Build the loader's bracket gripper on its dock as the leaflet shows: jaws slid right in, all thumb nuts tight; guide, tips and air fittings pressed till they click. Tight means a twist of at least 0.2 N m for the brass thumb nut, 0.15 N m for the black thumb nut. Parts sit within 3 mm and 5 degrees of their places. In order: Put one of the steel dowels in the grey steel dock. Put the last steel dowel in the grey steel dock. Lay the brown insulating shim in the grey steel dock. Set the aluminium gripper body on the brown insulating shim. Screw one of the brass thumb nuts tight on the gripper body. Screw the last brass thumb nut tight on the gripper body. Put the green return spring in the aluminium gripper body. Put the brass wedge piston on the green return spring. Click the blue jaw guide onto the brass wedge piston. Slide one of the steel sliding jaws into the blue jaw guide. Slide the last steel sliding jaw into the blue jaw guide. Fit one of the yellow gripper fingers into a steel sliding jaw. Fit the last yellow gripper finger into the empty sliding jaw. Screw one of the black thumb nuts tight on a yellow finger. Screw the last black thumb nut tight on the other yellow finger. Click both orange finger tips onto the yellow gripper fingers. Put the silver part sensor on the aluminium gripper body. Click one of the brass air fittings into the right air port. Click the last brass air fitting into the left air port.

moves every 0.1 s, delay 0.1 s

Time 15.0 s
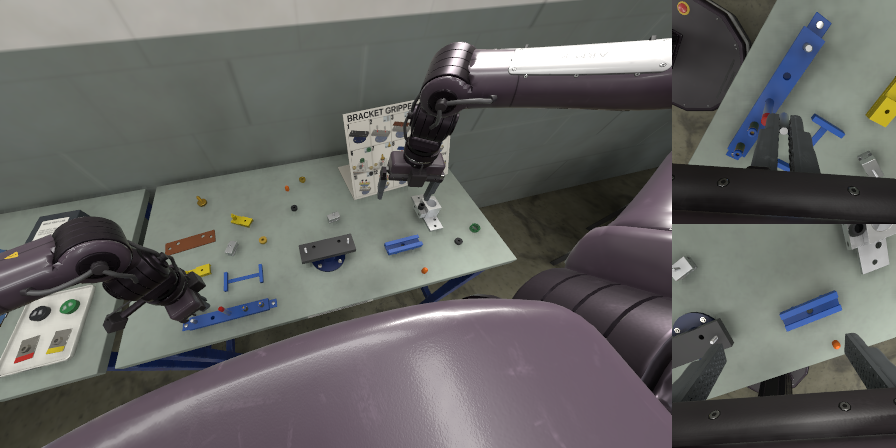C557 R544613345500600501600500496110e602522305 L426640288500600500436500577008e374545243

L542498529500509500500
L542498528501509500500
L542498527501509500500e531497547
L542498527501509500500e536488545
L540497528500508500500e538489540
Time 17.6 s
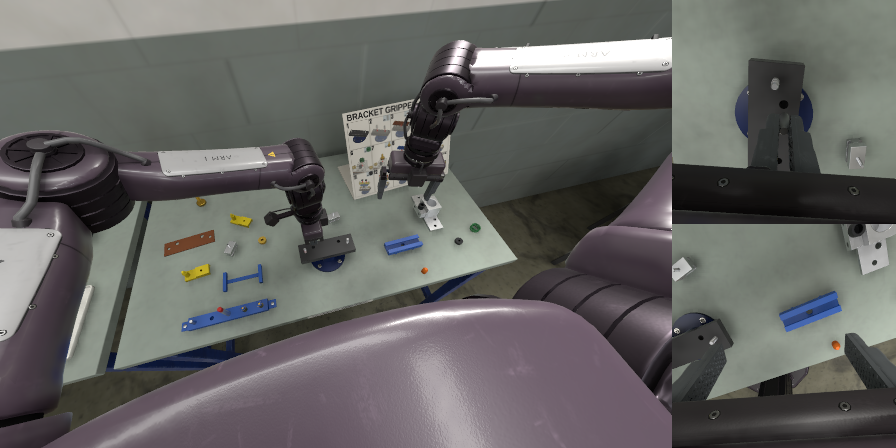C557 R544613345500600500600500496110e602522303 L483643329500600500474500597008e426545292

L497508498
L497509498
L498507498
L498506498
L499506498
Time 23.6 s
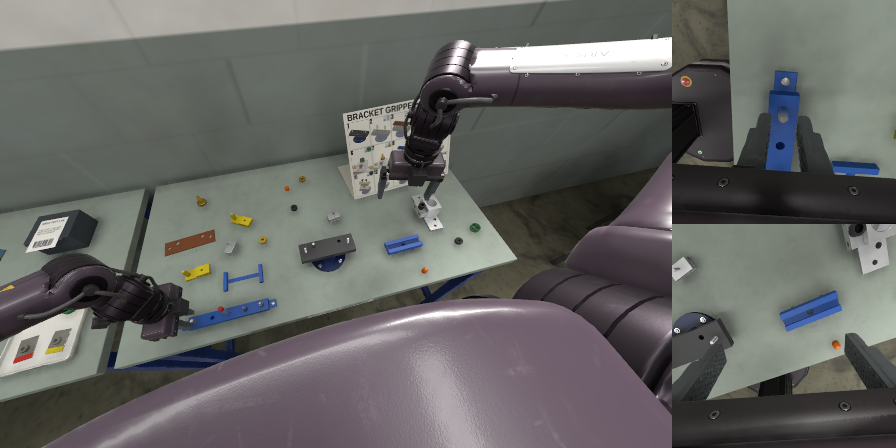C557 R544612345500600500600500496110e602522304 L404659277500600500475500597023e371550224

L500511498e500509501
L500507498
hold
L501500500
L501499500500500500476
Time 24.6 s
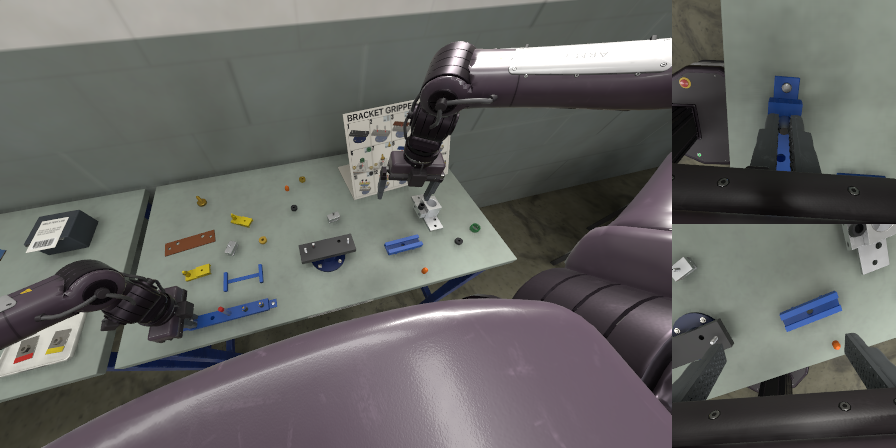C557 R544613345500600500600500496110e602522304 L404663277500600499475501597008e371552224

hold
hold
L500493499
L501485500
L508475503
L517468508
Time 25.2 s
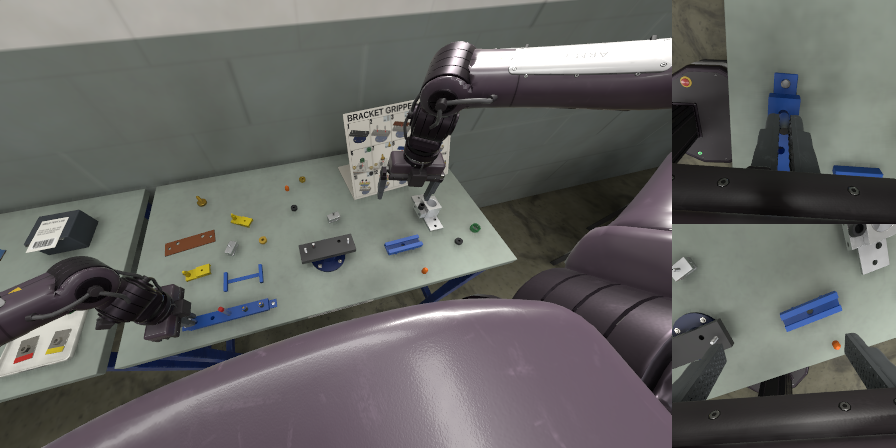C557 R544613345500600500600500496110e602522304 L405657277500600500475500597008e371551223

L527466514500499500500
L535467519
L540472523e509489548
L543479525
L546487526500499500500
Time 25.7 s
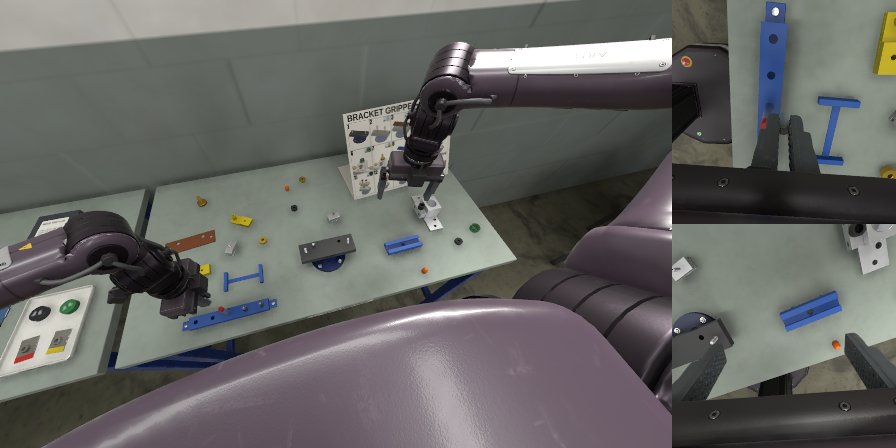C557 R544613345500600500600500496110e602522304 L424641289500600500474500597008e374546242

L548494526e526489558
L548496526e530488555
L547496527e535495550
L547496526e539493546
L547496526500499500500e542490542
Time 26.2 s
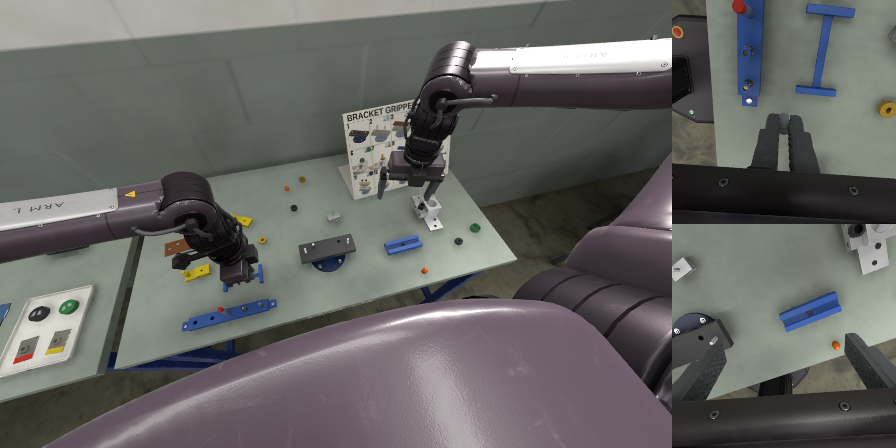C557 R544613345500600500600500496110e602522304 L450638304500600499473501596008e391541271

L547496527e543496537
L546497526e543498531
L546496526501499499500e548490527
L546496526e548493523
L545496525e547500519
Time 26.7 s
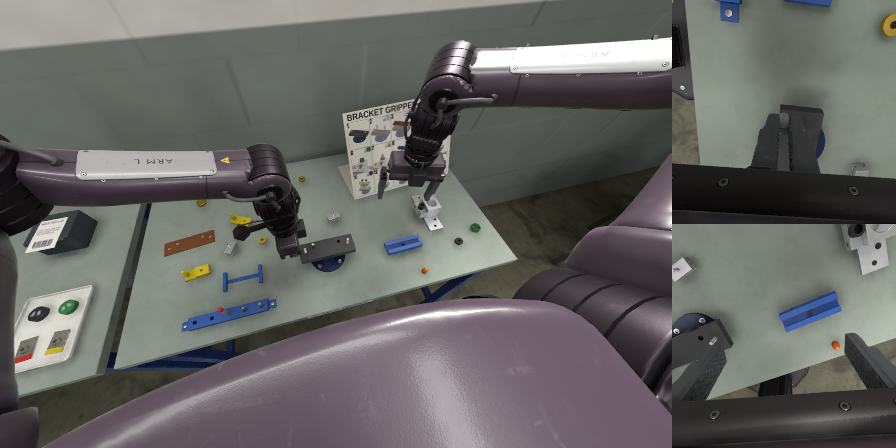C557 R544613345500600500600500496110e602522303 L476636319500600499472501596008e417537288

L540498522
L530501517501499500500
L519504510
L507503504
hold
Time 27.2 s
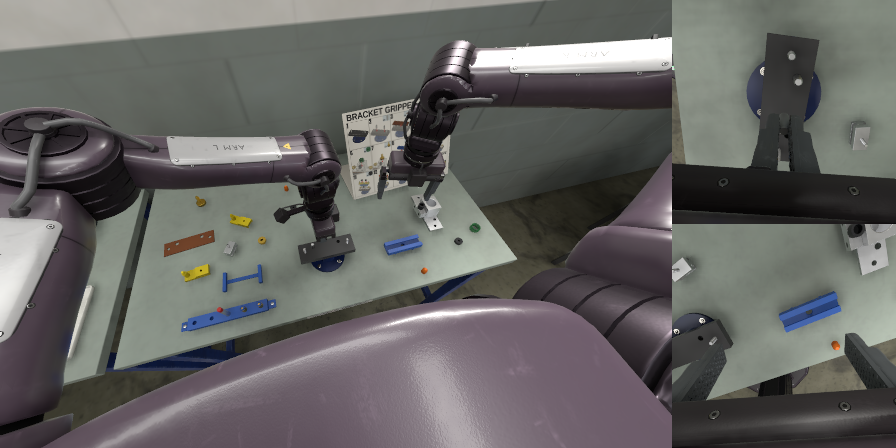C557 R543613345500600500600500496110e601522303 L491637328500600500471500596008e432540293

L499499498
hold
hold
hold
hold
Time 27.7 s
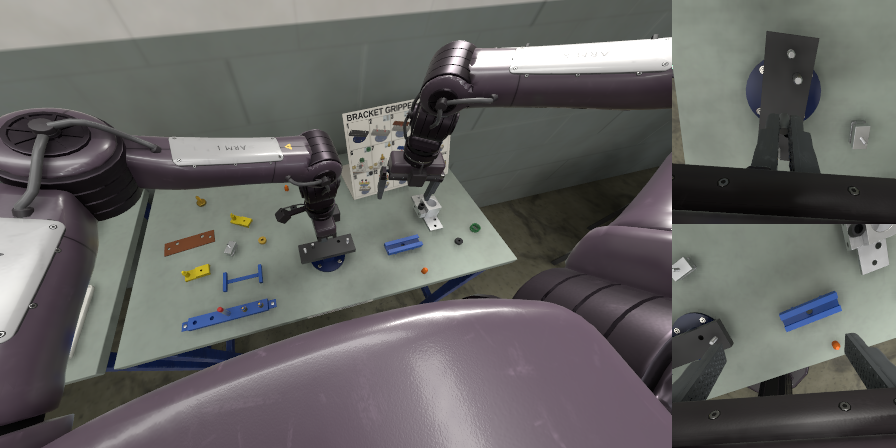C557 R544613345500600500600500496110e601522303 L491637328500600500471500596008e432540293

L498499498
hold
hold
hold
hold
B501497498
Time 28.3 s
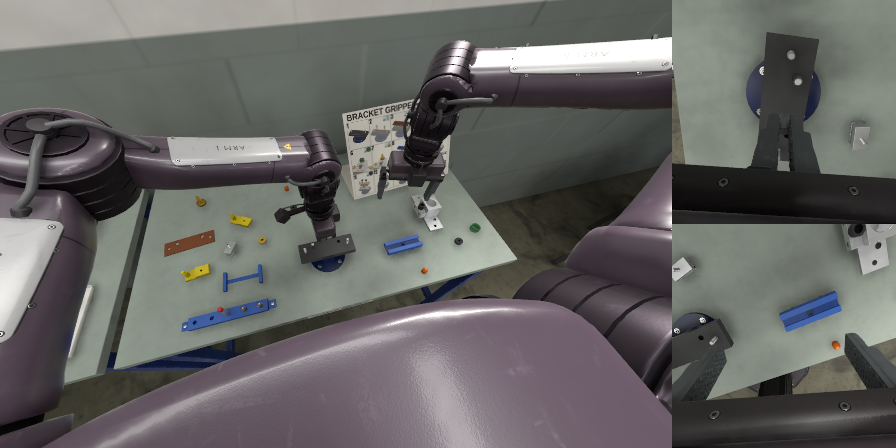C557 R544613345500600500600500496110e602522303 L491637328500600500471500596008e432540293

L499500499 B504487491
B506478485
B507476484
B505484489
hold
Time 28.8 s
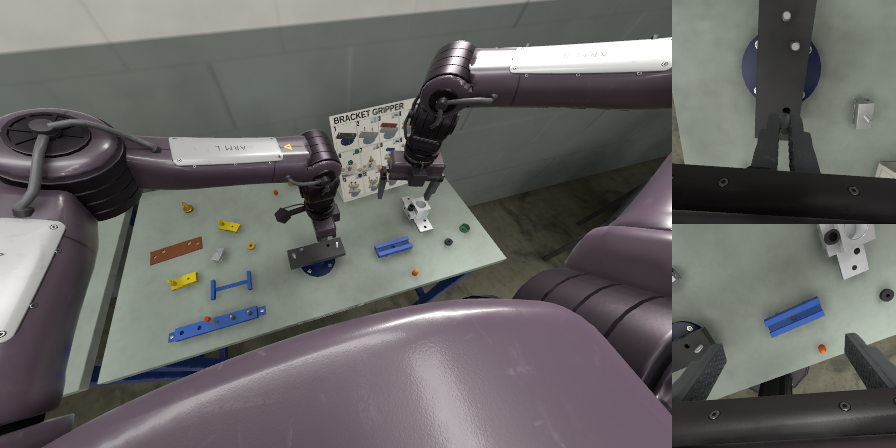C557 R544613345499600500600501496110e602522303 L490638328499600500471500596008e432540293

hold
hold
hold
hold
hold
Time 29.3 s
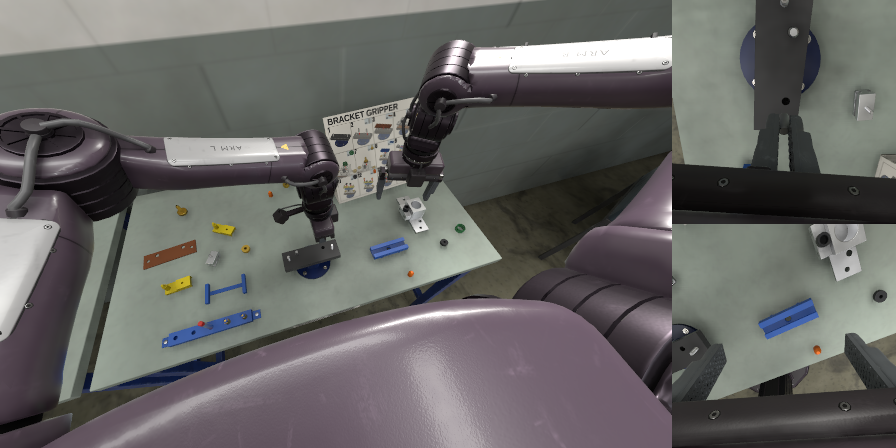C557 R544612345500600501600500497110e603522304 L491637328500600500471500596008e433540294

hold
hold
hold
hold
L498504499
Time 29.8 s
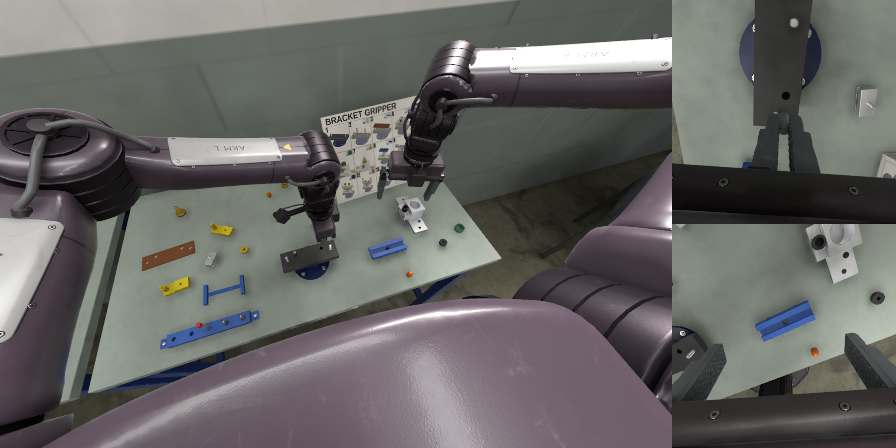C557 R543612345500600500600500496110e602522304 L490637328500600500471500596008e432540293

L499509500
L499510499
L499509499
R499499498 L498507499501500499500
R499499498 L498504498
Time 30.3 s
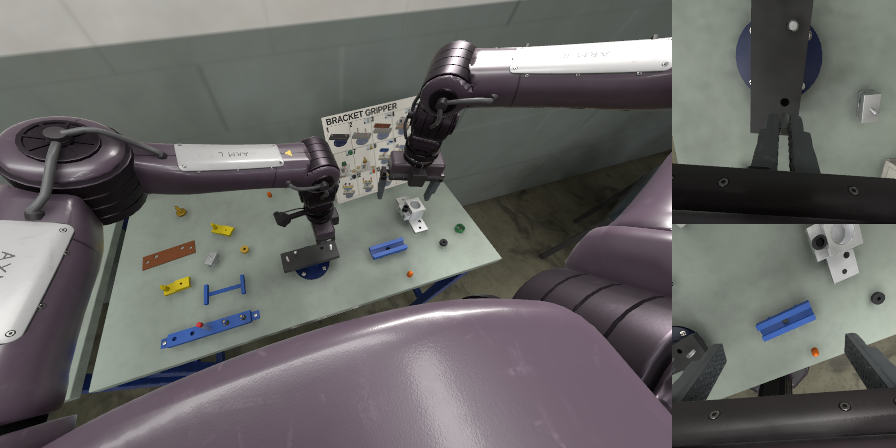C557 R544613345500600500600500496110e601522303 L490642328500600500471500596008e431543293

L499501498
hold
hold
hold
L498504499
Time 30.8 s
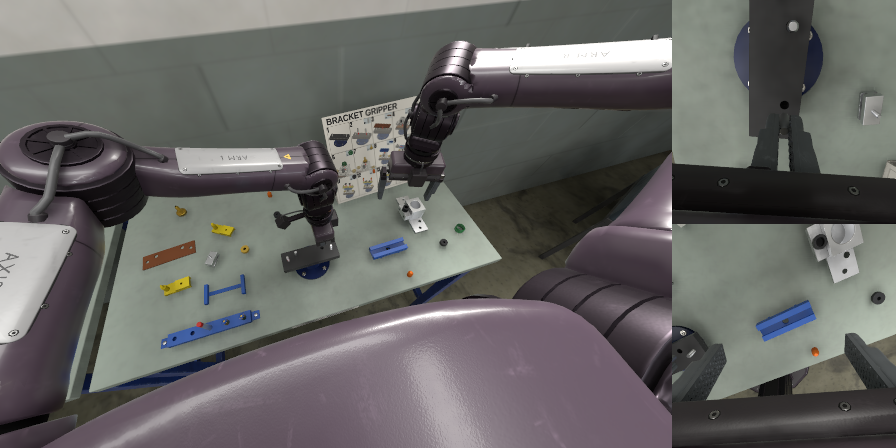C557 R544613345500600500600500496110e602522303 L490643328500600500471500596008e431543293

L497508498499500500500
L498509498
L498507499
L499506499
L499505498
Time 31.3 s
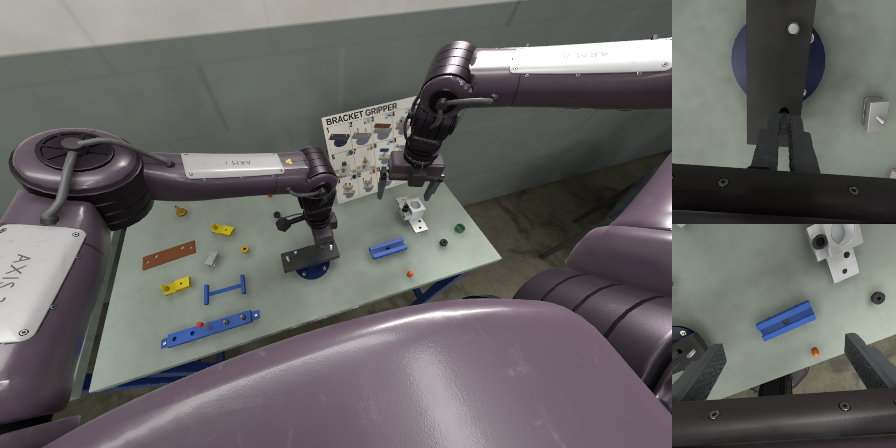C557 R544613345500600500600500496110e602522303 L489647328500600499471501596008e432546293

L499505498
L499506499
L500507499
L500508499
L499505499
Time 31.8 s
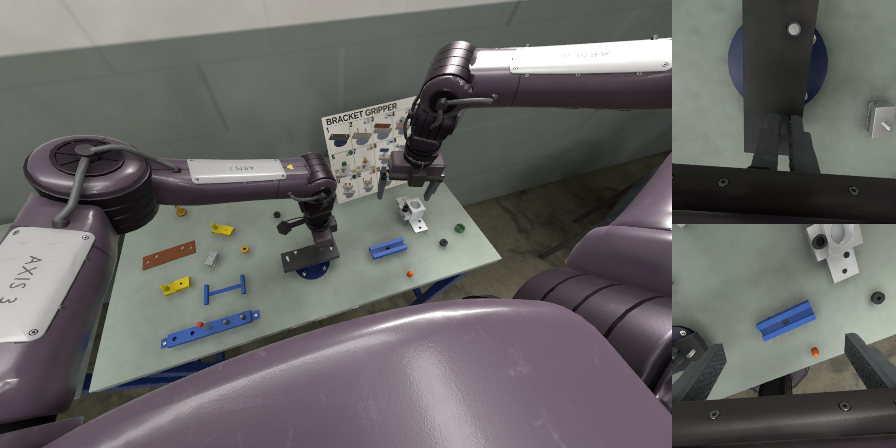C557 R544613345500600500600500496110e602522303 L489651328500600499471501596008e433548293

hold
L499501498
hold
L499501498500499500511
hold
hold
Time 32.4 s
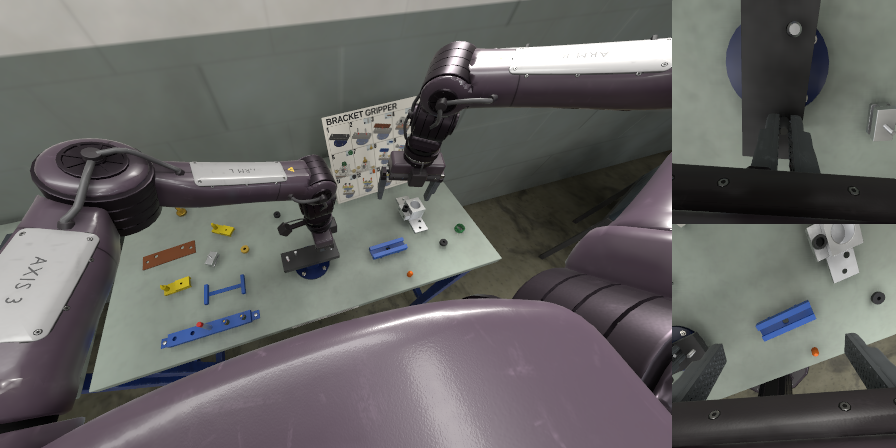C557 R544613345500600500600500496110e602522304 L489652328500600500470500595012e433549293

hold
hold
hold
L500489499
L497479499
L485477499
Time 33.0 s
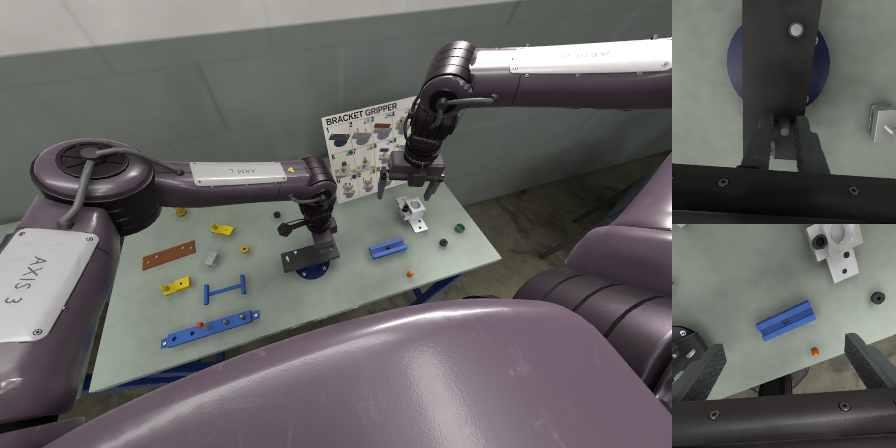C557 R544613345500600500600500496110e602522303 L489649328500600500470500595019e431546293

L471480499500500500540e478483494
L458487500500499500540
L451495499499499500540
L448499499500499500540
L448500499500499500536
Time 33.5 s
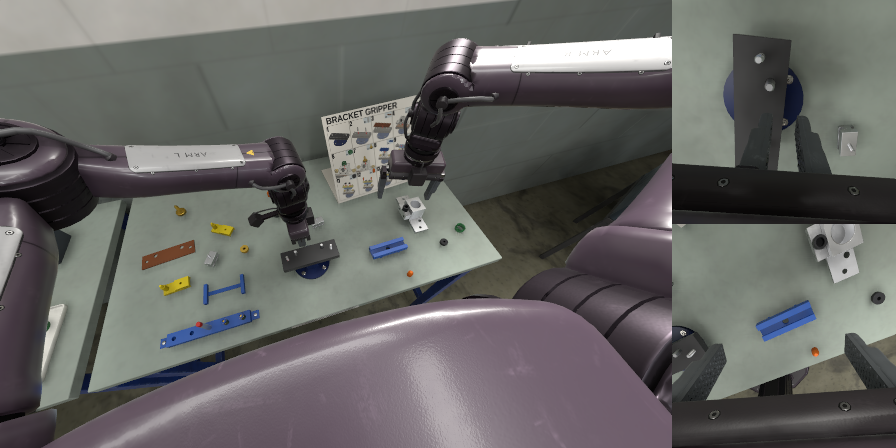C557 R544612345500600500600500496110e602522303 L467642328500600500469500595042e414540287

L448502499500499500500e470496484
L448504499500498501500e474495484
L448506500
L449507500500499500500
L448507500
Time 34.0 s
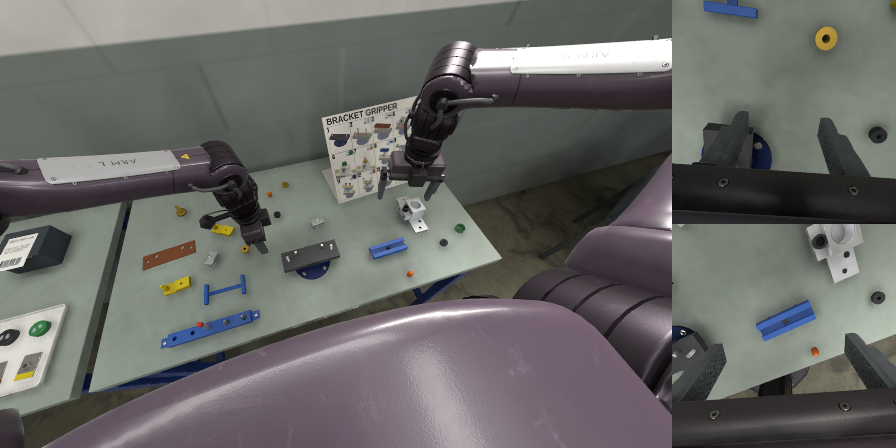C557 R544613345500600500600500496110e602522303 L441644329500600499466500594064e398539277

L448508499500499500500
L448508499500498500500e486502487
L449508499e489500489
L449508500501499500500e488507488
L449508500e489514489
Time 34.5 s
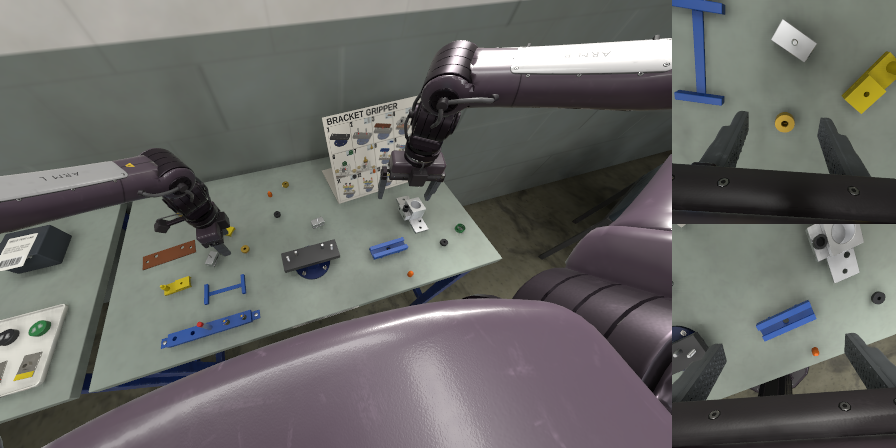C557 R544612345500600500600500496110e602522303 L412649329500600499465501593064e389541268

L449508499500498501500e492514492
L449508499e494514494
L449509499500499500500e496515497
L450510500501499500500
L451510500e502516503
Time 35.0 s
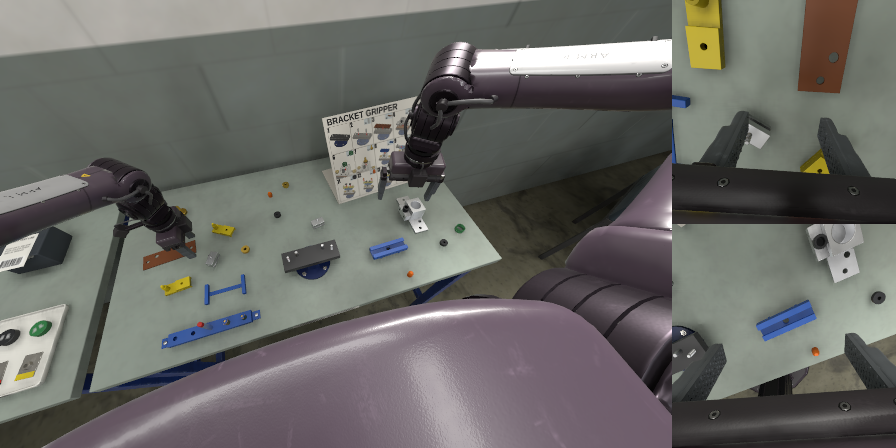C557 R544613345500600500600500496110e603522303 L381655329500600500462500593064e385548264

L453510499500499501500e507519507
L463511499500498501500e510517511
L475509499
L488506499
L497503499
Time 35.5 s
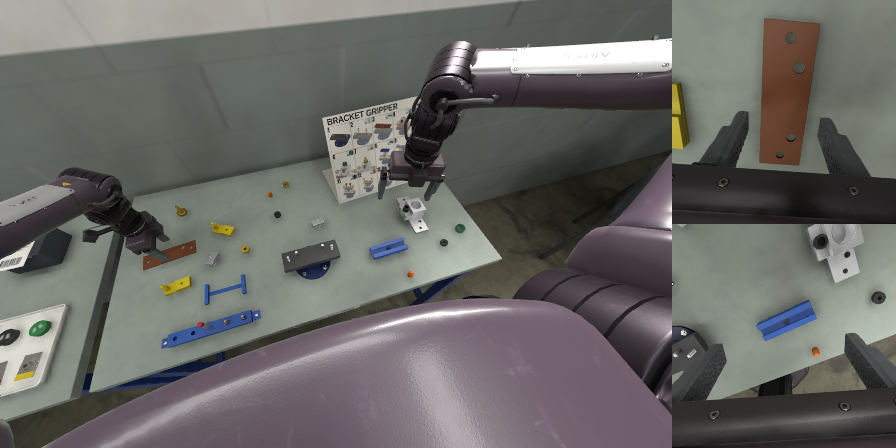C557 R544613345500600500600500496110e603522303 L364661329500600500460500592064e388555267

L501501499
L501500499500500500500
hold
hold
hold
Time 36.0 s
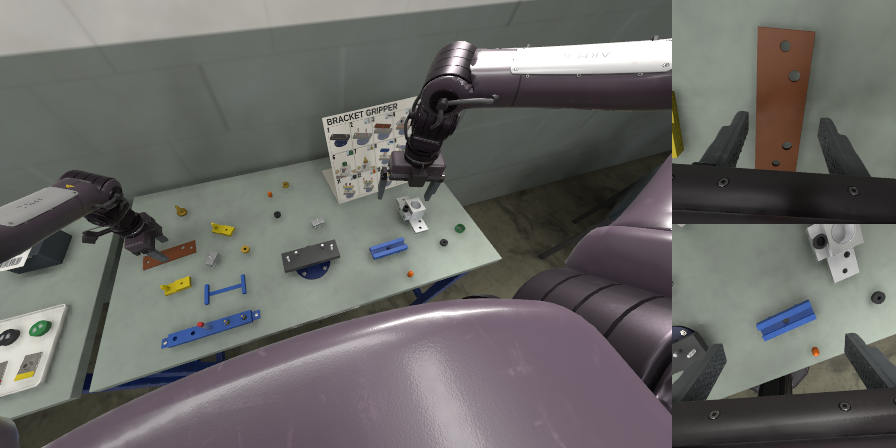C557 R544613345500600500600500496110e603522303 L363662329500600500460500592064e389556267

hold
L501498498
L502498498
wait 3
L501504497
L501510495
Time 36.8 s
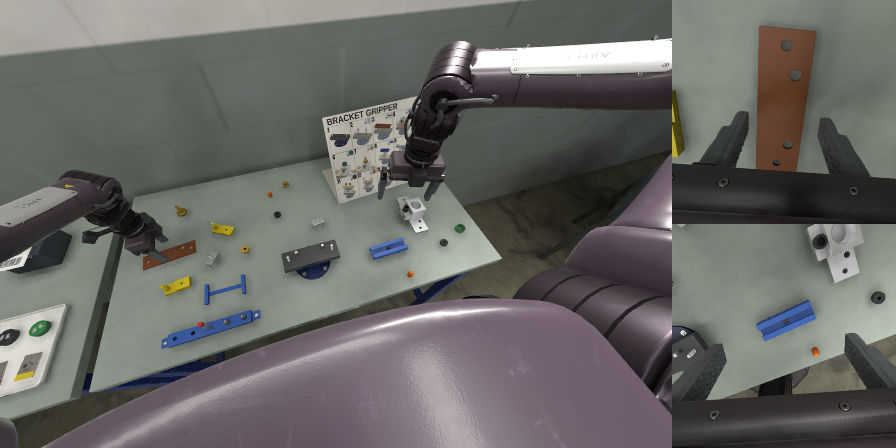C557 R544613345500600500600500496110e603522303 L364662329500600500460500592064e388556267

L501512496501500499500
L501511498
L501508498
L501504498
hold
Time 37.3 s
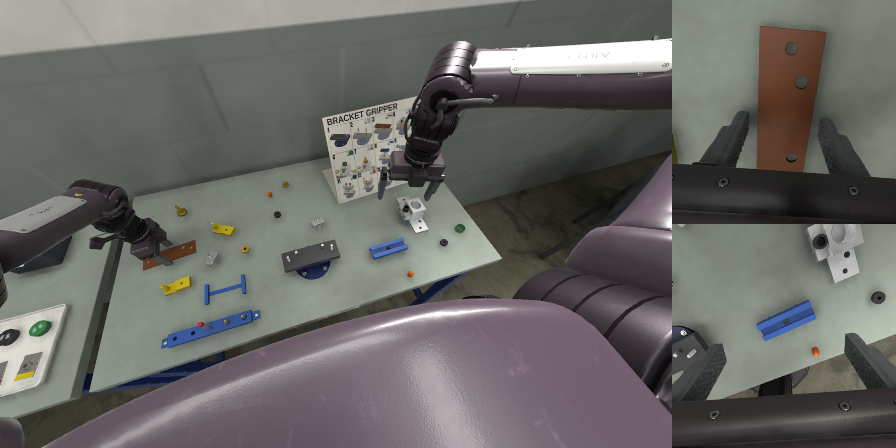C557 R544613345500600500600500496110e603522303 L364668328501600500460500592064e389559267

L501499499
L501499498500499501460
L501499498500499501460
L501499499500500500460
hold
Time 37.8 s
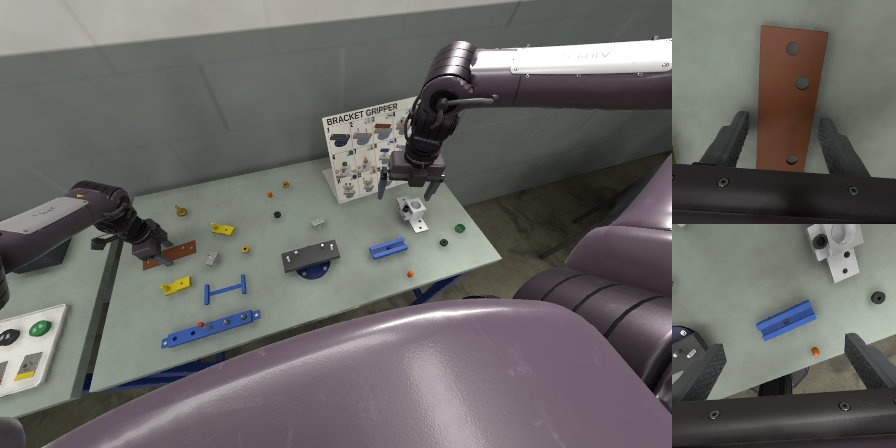C557 R544613345500600500600500496110e603522303 L364668328500600500460500592064e389559268

hold
L500499498500500500460
L500499498500500500490
L501499498500500500490
L501499498500500500490
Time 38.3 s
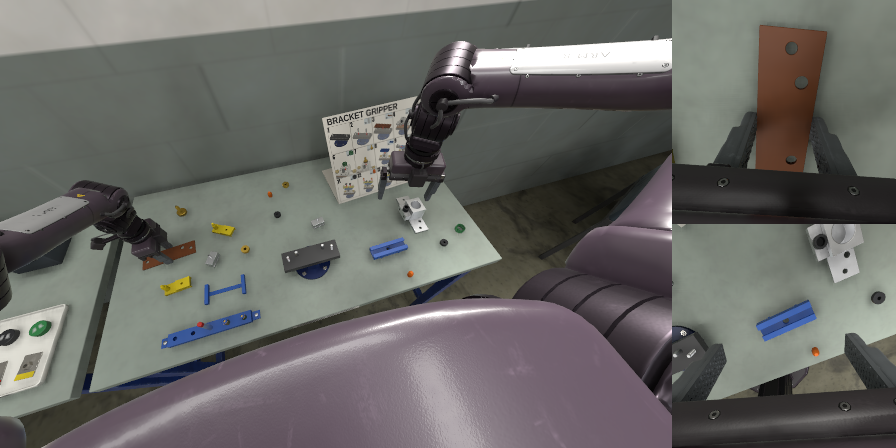C557 R544613345500600500600500496110e603522303 L364668328500600500460500592049e390560268

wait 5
L501497498
L502494498
L505485498
L510476497
L524472495500501500500
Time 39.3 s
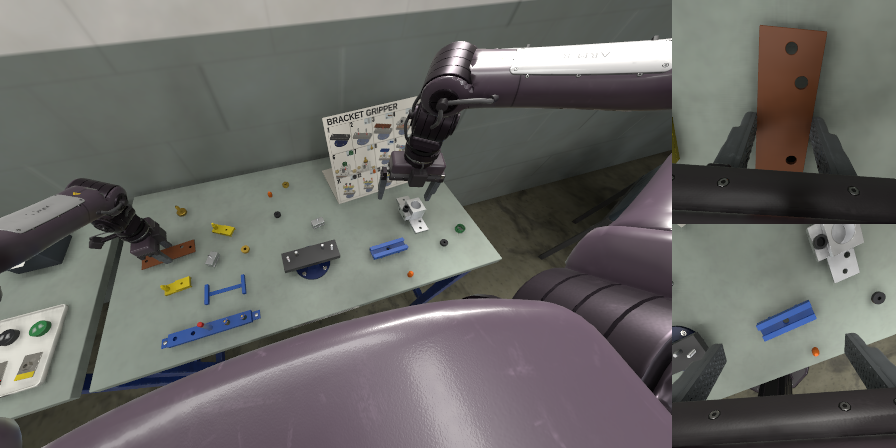C557 R544613345500600500600500496110e603522303 L365663328500600500460500592049e387555265

L538473494
L547478493500501500500
L550483493e497489496
L551487493500502499500e500491500
Re497499502 L551489493e503494504
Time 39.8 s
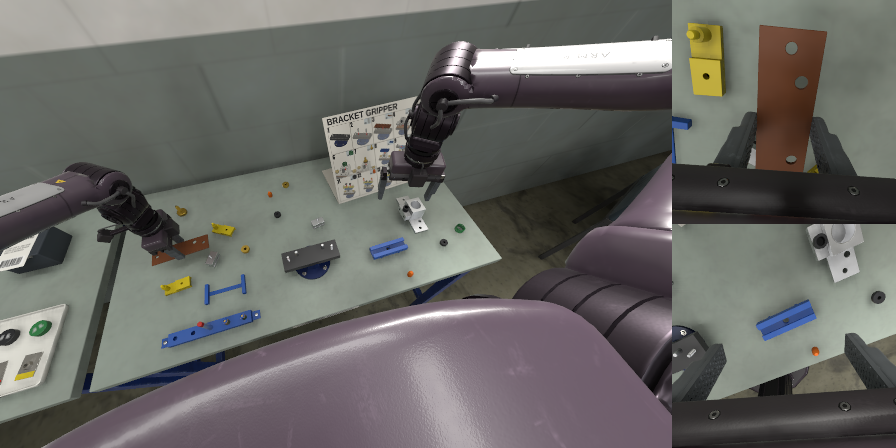C557 R544613345500600500600500496110e602522304 L388652326500600501462499592049e382547259

L552490492499501500500
L552490493500501500500
L552491492500502500500
L551491492
L551491493499501499500
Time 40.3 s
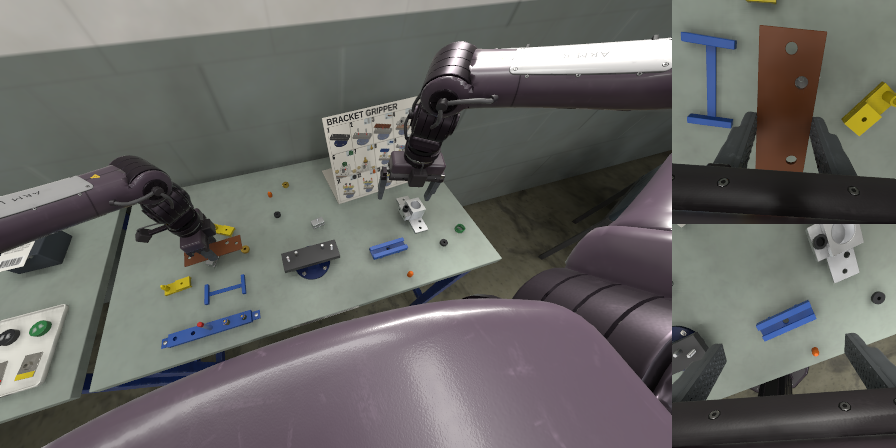C557 R544613345500600500600500496110e602522304 L416646322499600501464499593049e385546263

L551491493500502499500e517497520
L552492492
L552493492500501500500
L552495493500501500500
L551497493500502500500
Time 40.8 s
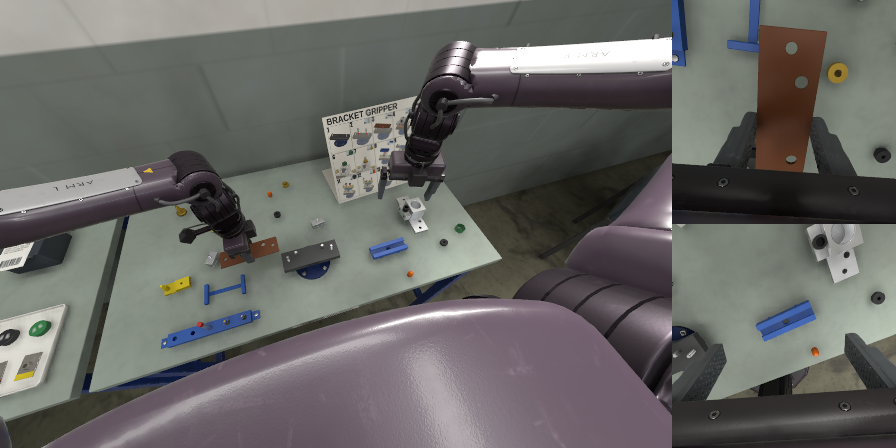C557 R544613345500600500600500496110e602522303 L445642319500600500466499594049e395546275

L551499493
L552499493500501499500e535497524
L551499492500502499500e539492523
L547500492e539495520
Re498500502 L538502494e531503515
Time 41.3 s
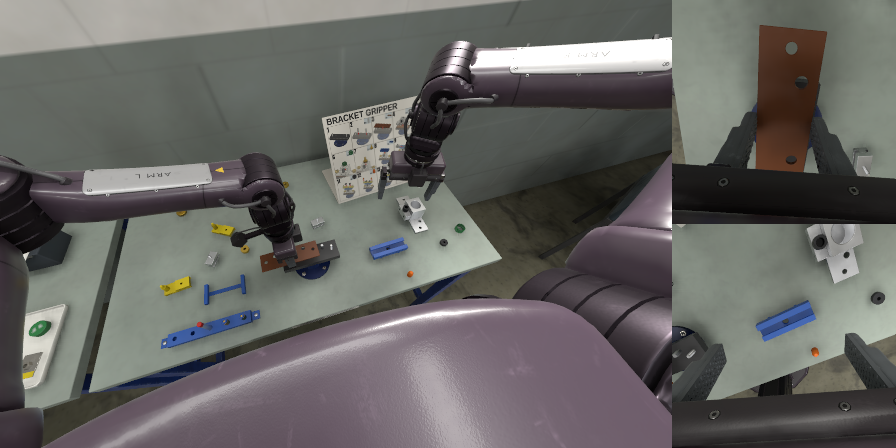C557 R544613345500600500600500496110e602521303 L474642315500600500469500595049e414545287

L527504496
L513504497500501500500
L503501498
L499501498
hold
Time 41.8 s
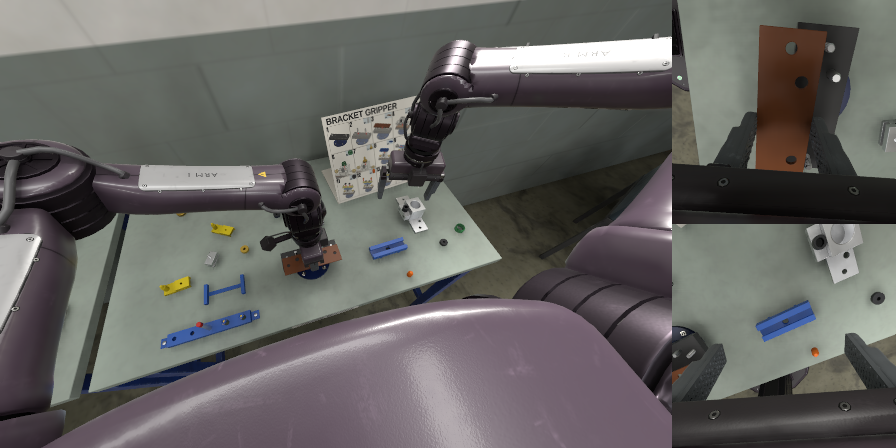C557 R544613345500600500600500496110e602522303 L484644314500600500470500595049e420547290

hold
hold
hold
hold
L498500499
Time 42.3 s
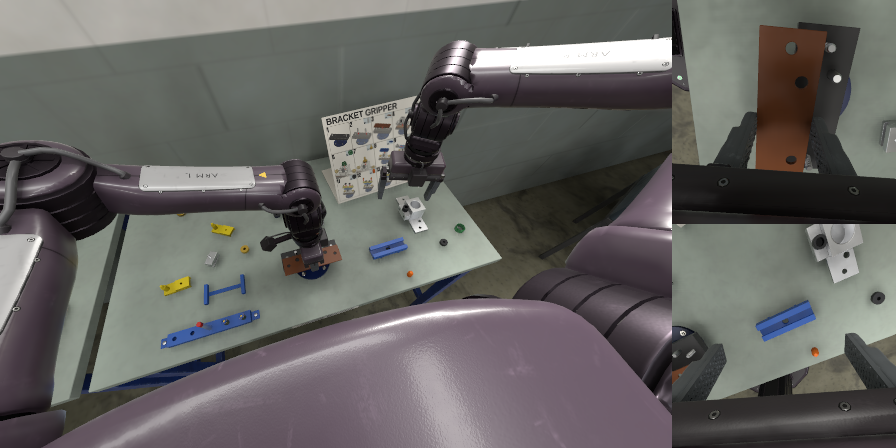C557 R544613345500600500600500496110e602522303 L484644314500600500470500595049e420547290

hold
hold
hold
L496500508
L493500517
L493502518
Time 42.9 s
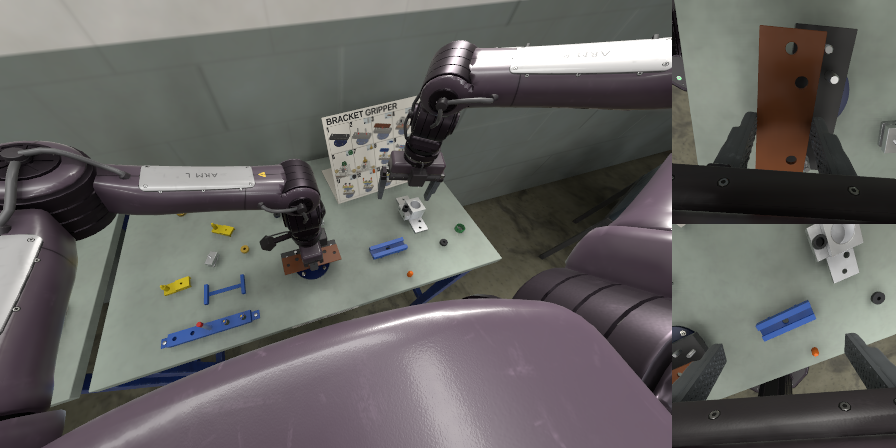C557 R544613345500600500600500496110e602522304 L482644317500600500470500595049e420547290

L495504514
L497505507
L499504501
L499503499
L499503499
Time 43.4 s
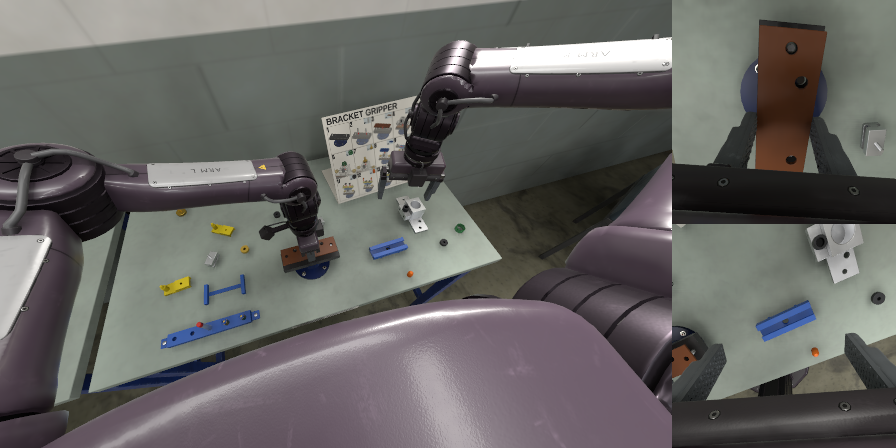C557 R544613345500600500600500496110e602522303 L481647322500600500470500595049e421548290

L499505499
L499505499
hold
L500500498
hold
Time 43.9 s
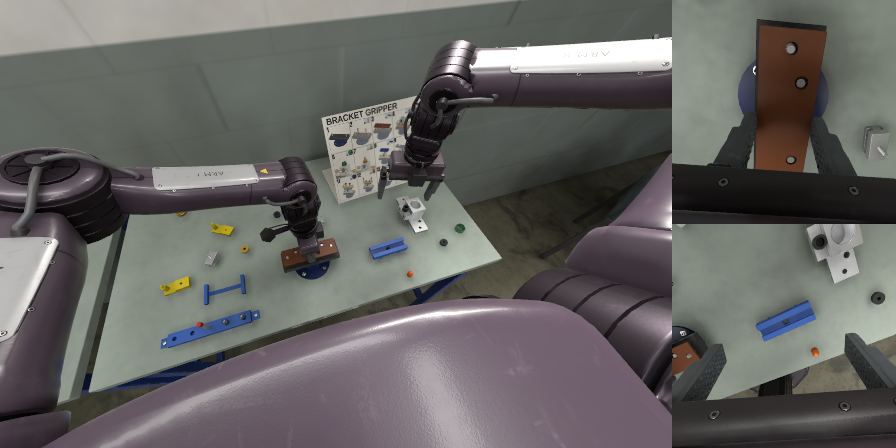C557 R544613345500600500600500496110e602522303 L481649322500600500470500595049e421549290

hold
L499503499
L499507499
L499508499
L500507499
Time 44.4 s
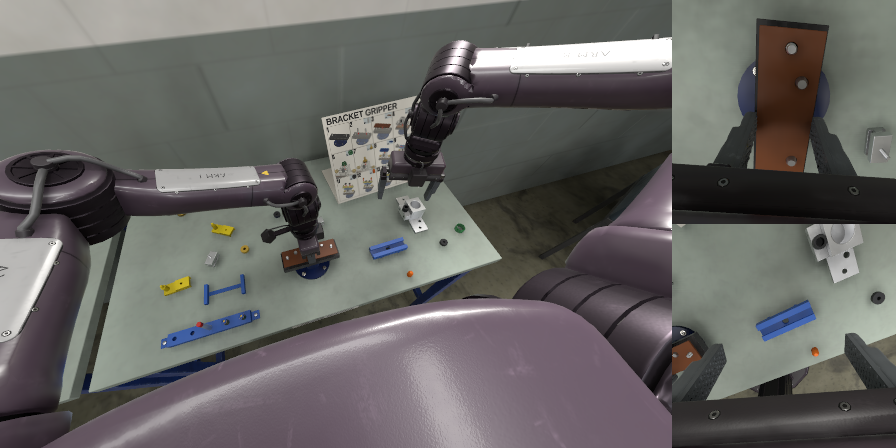C557 R544613345500600500600500496110e602522303 L481652322500600500470500595049e422551291

L500504498
hold
hold
hold
L499500499500500499510
hold
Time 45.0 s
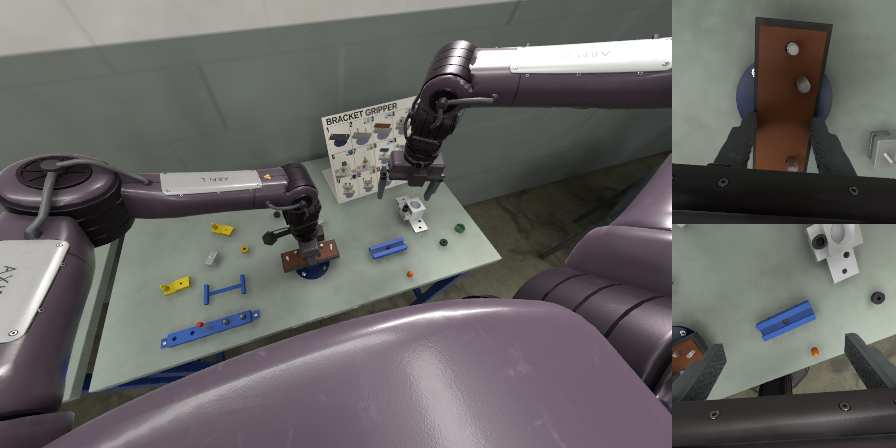C557 R544613345500600500600500496110e602522303 L481652322500600500470500595049e422551291

hold
hold
hold
hold
hold
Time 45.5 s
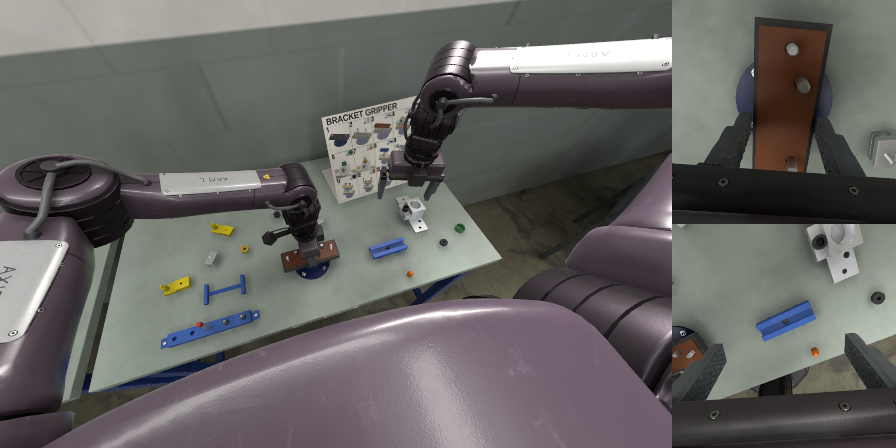C557 R544613345500600500600500496110e602522303 L481653322500600500470500595059e422552290

hold
R504505503500507500500 L499496499
R509513508500514500460 L498491498
R514520515500521500500 L494482497
R519526519500528500500e502520507 L487474495e487482495
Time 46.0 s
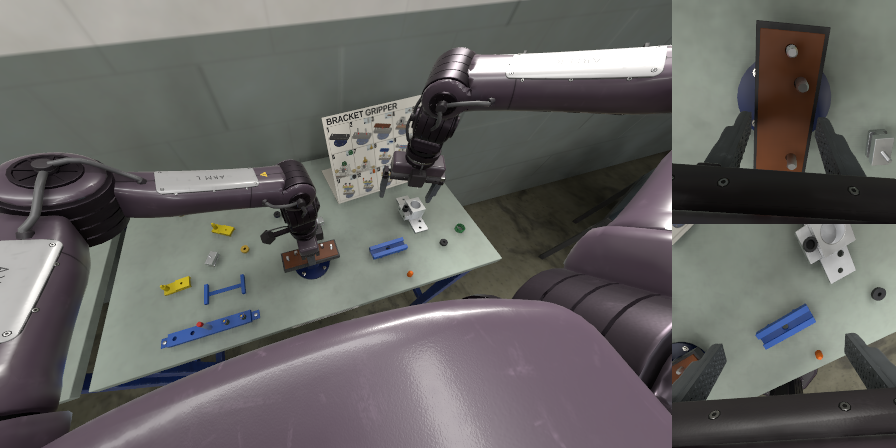C557 R548618349500600500597500477110e602525305 L480649322501600500470500595059e420549290

R522530521501532500500e501523508 L473473492
R523532522501534500500e501523507 L459476488
R523532523501535500500e497523509 L452478485500500500500
R523532523501535499500e495523510 L451479485e465476474
R522531522500533499500e492520510 L451479485e468474472
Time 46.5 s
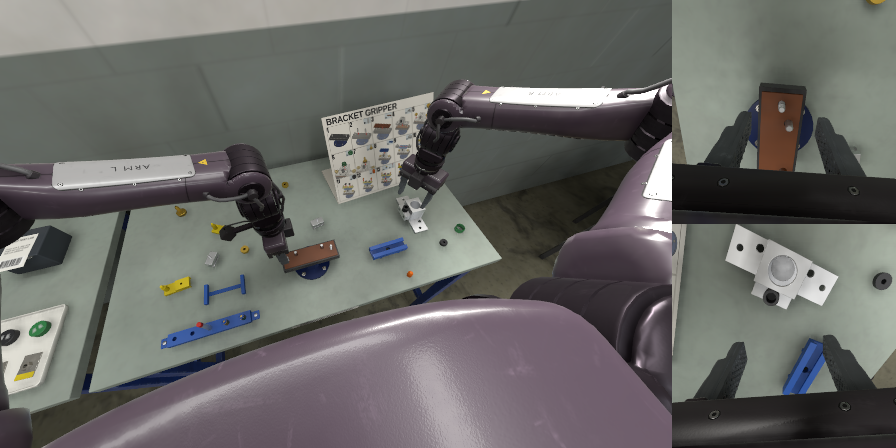C557 R561636362500600500563500422070e603537308 L458636316501600501470500595059e401538279

R520529519500530500500 L452479485e468482468
R515523515501523500500 L452480485e470488466
R510517509501515500500 L452480485
R504509504501507500500 L451479486
R500504500 L451479485e480488462
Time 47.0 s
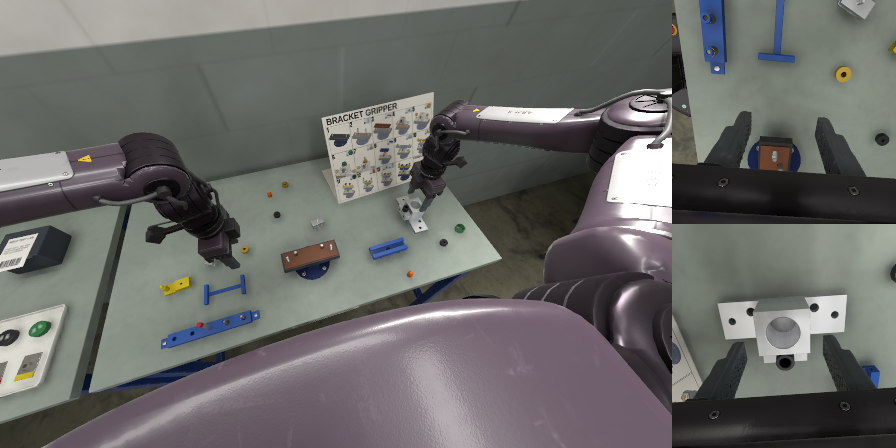C557 R568649370500600500529500404070e600544312 L429623308501600500470500595059e383530257

L452479485500500501500e485485463
L452479486e486491463
L454481486e488499466
L458483487e490502470
L467490490e494503480
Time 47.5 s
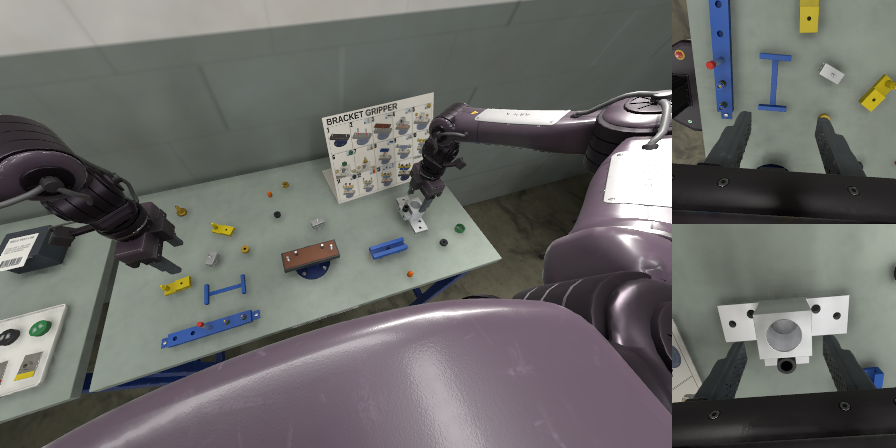C557 R568649370500600500530500405070e600544312 L405613301500600501470499595059e375527236

L479497493
L490500496
hold
hold
hold
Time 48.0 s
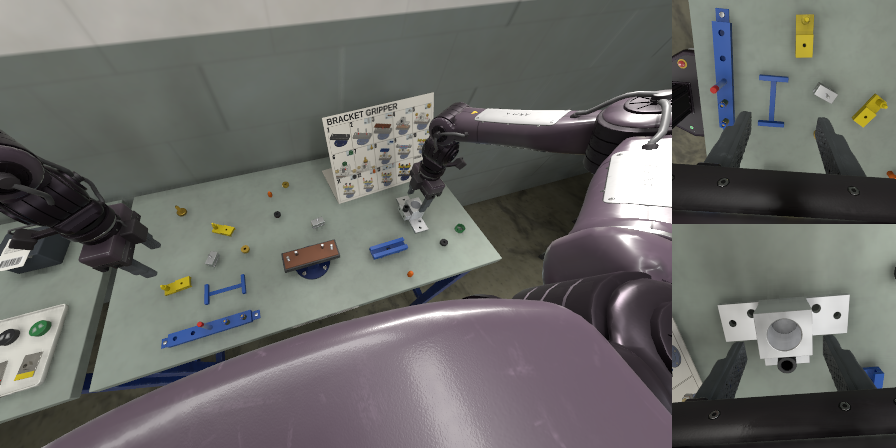C557 R568649370500600500530500405070e599544312 L401613300500600500470500595059e374528232

hold
hold
L500500499
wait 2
R503508499500501500500
R505516499
R504520499e495515504
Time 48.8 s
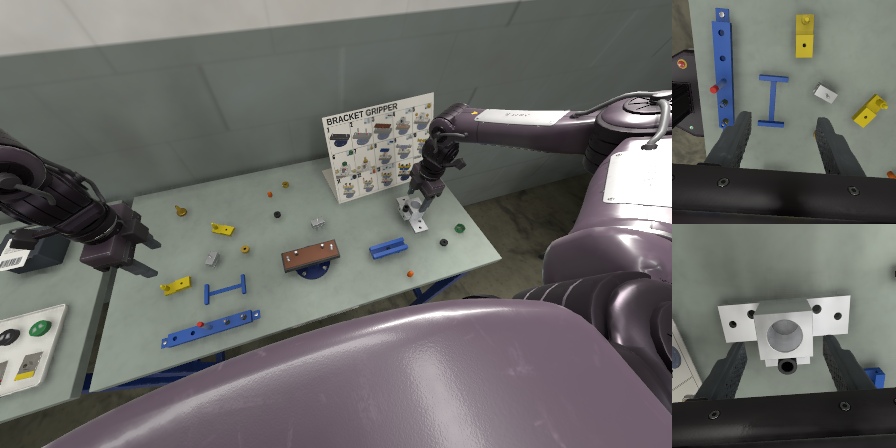C557 R569652370500600500529500404070e599546313 L401613300500600500470500595059e374528233

R501519499
R501513499
R500505499
hold
hold
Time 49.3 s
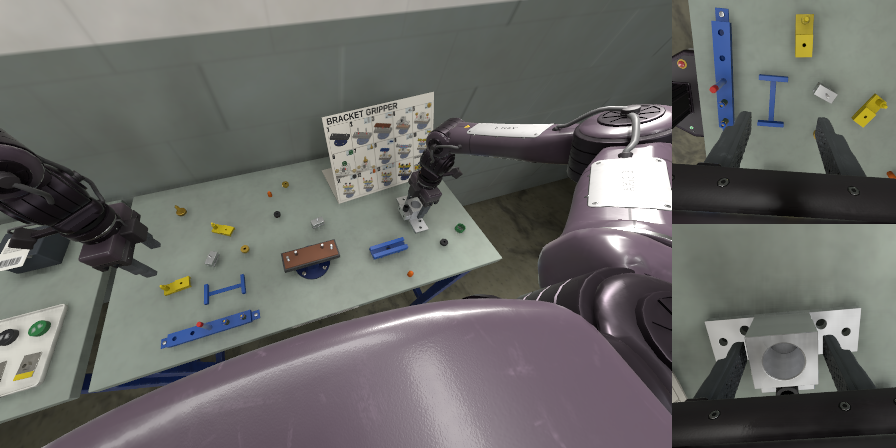C557 R570659370500600500529500404070e598549313 L401613300500600500470500595059e374528232

R500499499500500500460
R500499499500500500460
R500499499500500500460
hold
R500499499500500500460
R500499499500500500490
